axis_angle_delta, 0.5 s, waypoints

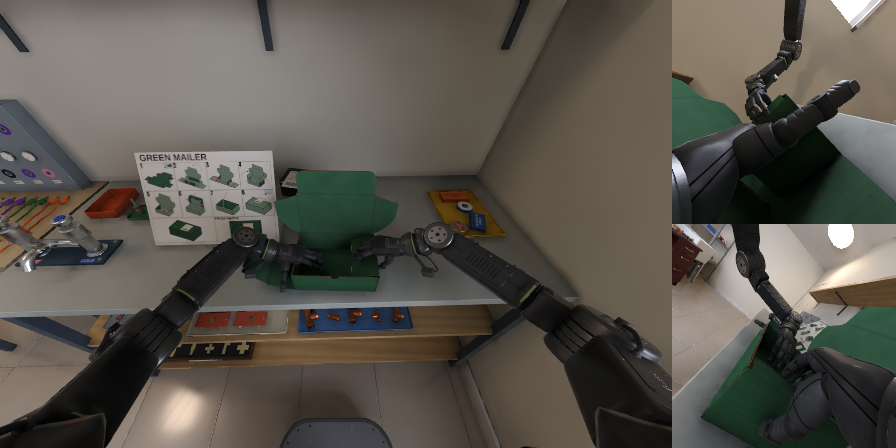R 510 -99 59, 7 39 -92, 16 90 39, 56, tips 13 7 104, 18 74 105, 3 77 106, -10 73 102, -24 69 92. L 520 86 7, 0 -45 -89, 3 89 -45, 62, tips 103 -15 37, 18 -89 104, 4 -90 105, -10 -90 102, -24 -87 86. Base. Head 0 45. Camera 133 -1 594, 71 0 -71, 0 -100 0

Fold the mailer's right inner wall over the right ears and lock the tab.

right position: 0.2 -0.5 -1.5; rotation: -0.93 0.17 0.33 12.2; gripper: 5.0; thumb: 0.0 0.8 0.0; index: 0.0 0.2 0.0; middle: 0.0 0.0 0.0; ring: 0.0 0.1 0.0; little: 0.0 -0.5 0.0
left position: -0.1 0.0 -0.6; rotation: -0.90 0.43 0.06 0.6; gripper: 6.3; thumb: 0.0 0.0 0.0; index: 0.0 0.0 0.0; middle: 0.0 0.0 0.0; ring: 0.0 -0.1 0.0; little: 0.1 -0.1 0.0
